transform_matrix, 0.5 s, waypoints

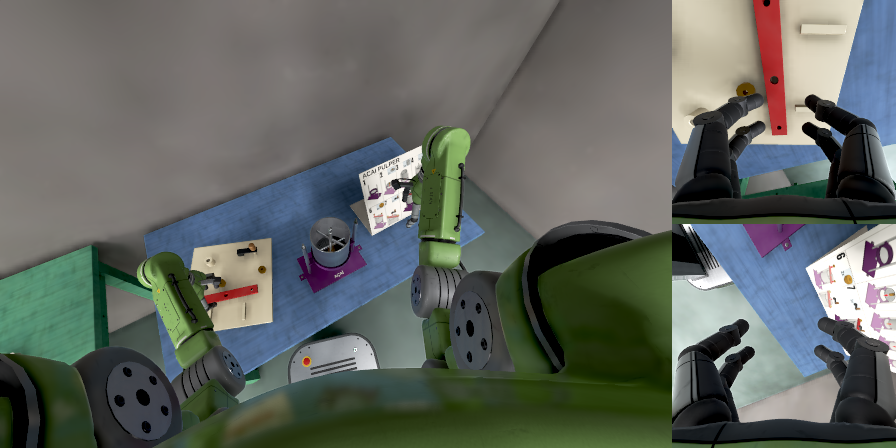R 446 -329 298, 0 0 -100, 97 -22 0, 76, tips 18 -46 146, 18 46 146, -18 46 146, -18 -46 147. L 384 362 92, 0 -1 -100, -100 7 0, 45, tips 19 30 146, 18 -31 147, -18 -31 147, -18 31 146. Base. Camera 98 -14 907, 50 -11 -86, -21 -98 0
right matrix: 0.224 0.975 -0.001 0.446 0.975 -0.224 0.000 -0.329 0.000 -0.001 -1.000 0.298; gripper: 0.076; thumb: 0.018 -0.046 0.146; index: 0.018 0.046 0.146; middle: -0.018 0.046 0.146; ring: -0.018 -0.046 0.147
left matrix: -0.071 -0.997 -0.002 0.384 -0.997 0.071 -0.009 0.362 0.009 0.001 -1.000 0.092; gripper: 0.045; thumb: 0.019 0.030 0.146; index: 0.018 -0.031 0.147; middle: -0.018 -0.031 0.147; ring: -0.018 0.031 0.146
base: 0.000 0.000 0.000

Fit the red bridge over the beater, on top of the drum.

right matrix: 0.224 0.975 -0.001 0.446 0.975 -0.224 -0.001 -0.329 -0.001 -0.001 -1.000 0.298; thumb: 0.018 -0.047 0.146
left matrix: -0.019 -1.000 -0.001 0.377 -1.000 0.019 0.000 0.382 0.000 0.001 -1.000 0.076; thumb: 0.019 0.031 0.146
